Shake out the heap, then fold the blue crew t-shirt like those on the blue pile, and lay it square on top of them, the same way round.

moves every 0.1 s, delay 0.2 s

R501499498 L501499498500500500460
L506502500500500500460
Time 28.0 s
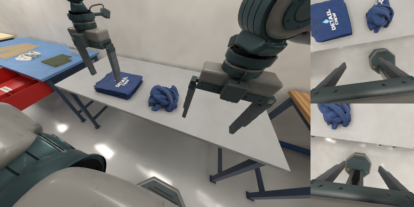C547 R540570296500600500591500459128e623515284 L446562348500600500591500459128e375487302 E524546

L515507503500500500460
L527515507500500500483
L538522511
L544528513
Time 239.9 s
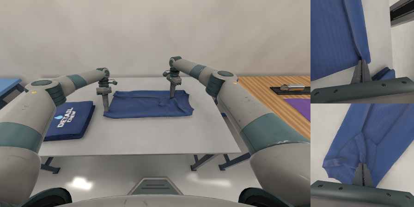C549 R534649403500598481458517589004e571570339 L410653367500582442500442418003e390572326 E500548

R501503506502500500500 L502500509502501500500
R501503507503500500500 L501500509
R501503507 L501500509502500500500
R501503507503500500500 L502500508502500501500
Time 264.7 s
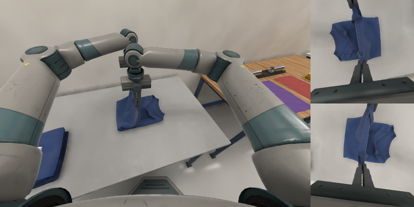C549 R475609345492600498596509527004e565550341 L462609394492600498404492473006e407545335 E500548

R513509502500500501500 L512509502500500501500
R521517505500500502500 L521517504500500502500
R527522507499500503500 L527522507500501503500
R530526508499500503500 L531526507500501504500
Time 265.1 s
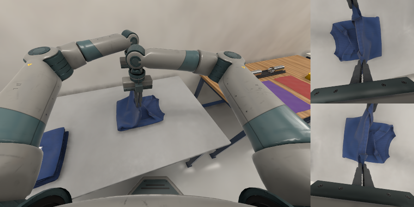C549 R478612346491600498596509527004e569552341 L464612395491600497404491473006e410546336 E500548

R532529508499500503500 L531528507
R531530507499500503500 L530529507500500503500
R530531507500500503500 L528530507500500503500
R529531507500501503500 L527530506499500503500
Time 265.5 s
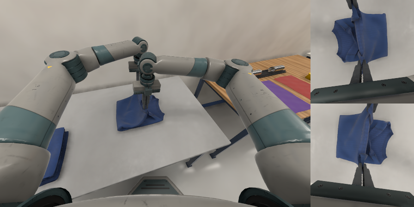C549 R488621348488599496596513527004e580559339 L474621397488599497404487474006e421551339 E500548

R528532506499500503500 L526532506500500504500
R527532506499500503500 L526532506500500503500
R526533506499500503500 L525533505500501503500
R526533506500500503500 L524533505500501503500
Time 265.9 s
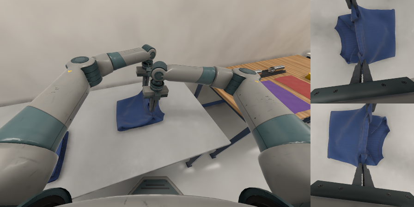C549 R497631351484599495595516526004e590567336 L482631400484599495405484474006e434557341 E500548

R525534506e526519487 L523534505500500503500
R525534506500500502500e524518487 L523534505
R524534506500500502500e520517488 L522533504500500502500
R520529504 L518528504
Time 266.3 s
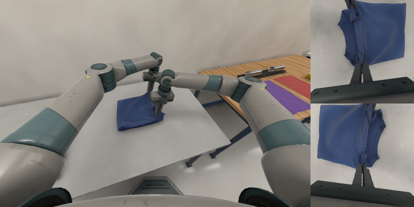C549 R505643353481598495595519526004e598573332 L490643402481598494405480474006e449564340 E500548

R515522503 L514522502
R508513501 L508512501501500501500
R504506500500500500500 L503506499
hold
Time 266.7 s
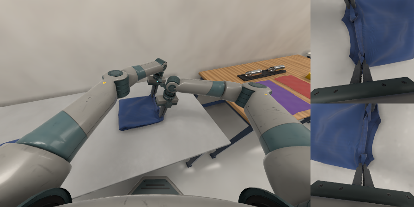C549 R510651355480598495594521526004e603578329 L495651403480598494406479474006e461569338 E500548

hold
hold
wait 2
R498499499 L498498497
R497499499 L497498497
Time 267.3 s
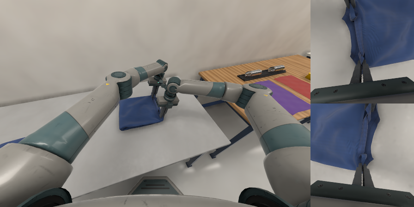C549 R511651355480598495594521526004e603578328 L496651404480598495406479474006e462570337 E500548

hold
hold
hold
hold
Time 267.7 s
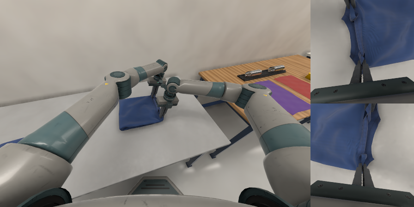C549 R510651355480598495594521526004e603578329 L495651403480598495406479474006e461569338 E500548

R502498500500500500536 L503496499500500500540
R505498501 L507494500500500500540
R508498502 L511491501500500500531
R508499501 L511491501
R506499501 L508493500
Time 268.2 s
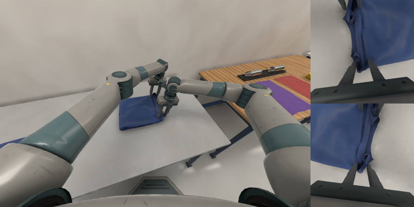C549 R512651355480598494594521526040e604578328 L497650404480598494406479474048e465569337 E500548

R502499500500501500500
hold
R499499499 L498498497
hold
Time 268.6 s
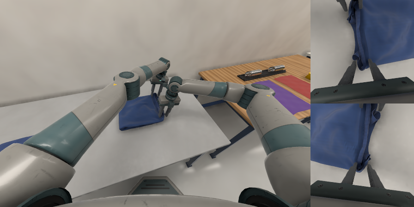C549 R513651356480598494594521525040e605578328 L499649405480598494406479474048e471568335 E500548

hold
hold
R500502499 L499503497
R500505499 L499507497
R500508499500499500500 L499512496500501499500
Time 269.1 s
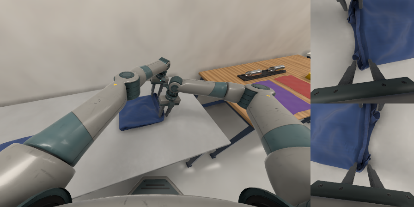C549 R513651356480598495594521525040e605578328 L499649405480598494406479474048e471568335 E500548

R500509499 L499512496
R500509498 L498512496
R499509498 L498512496
L498508495501500500500e510507496
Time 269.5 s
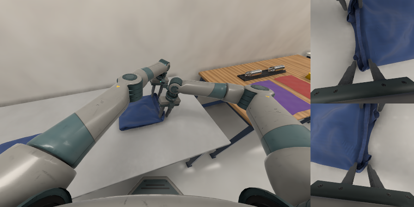C549 R513654356480598494594521526040e605580327 L500652405480598494406479475048e475571333 E500548

L498504496e504504498
L498500496e499501500
hold
hold
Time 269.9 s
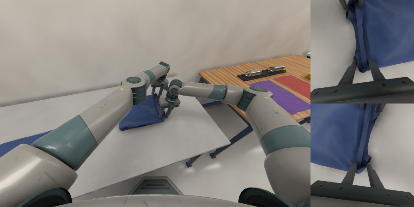C549 R513656356480598494594521526040e605581327 L500656405480598495405479475048e477572332 E500548

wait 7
R499500499 L497499496
R499501499 L497500495
L497501495
R499501499 L497502495
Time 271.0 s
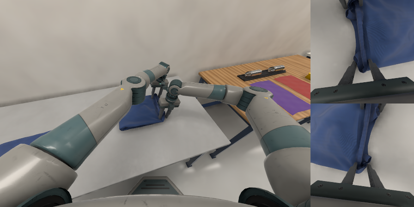C549 R513656356480598494594521526040e605581327 L500656405480598495405479475048e477572333 E500548

R499501499 L497502496
hold
R499501499
hold
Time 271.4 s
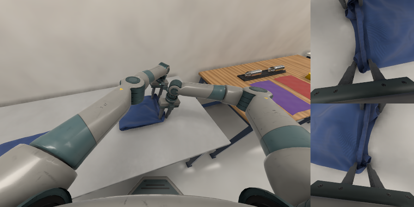C549 R513656356480598494594521526040e605581327 L500657405480598495405479475048e477573333 E500548

hold
hold
Le513504494
hold
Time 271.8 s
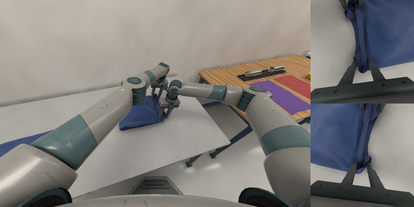C548 R513657356479598494594521526040e605581327 L499657405480598495405480475048e477573332 E500548

hold
hold
hold
R497501498500500500493 L495501496500500500493
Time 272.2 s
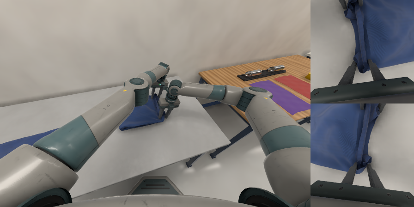C548 R513657356479598494594521526040e605581327 L499656405480598495405479475048e480573331 E500548

R491502497 L490502494
R487502496500500499493e489504504 L486501493500500500493e446500518
R486501495 L483500492
R488502496500500499493 L484499492500500500493
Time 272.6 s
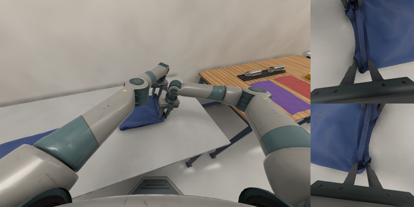C548 R511658355479598494594522526026e603582327 L498658405480598495405479475034e477574332 E500548

R492500497
R496501498500500500493 L494499495500500500493
L498500496
R499502498500500500495 L499501497500500500493
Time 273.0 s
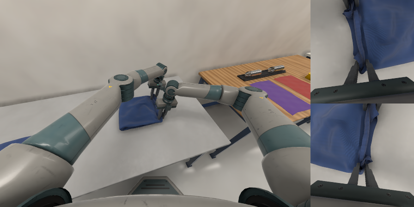C549 R509656355480598495594521526013e602582328 L495657404480598495405479475021e463572337 E500548

L498502497
R499502498500500500497 L498502497500500499494
hold
L498502498500500499496
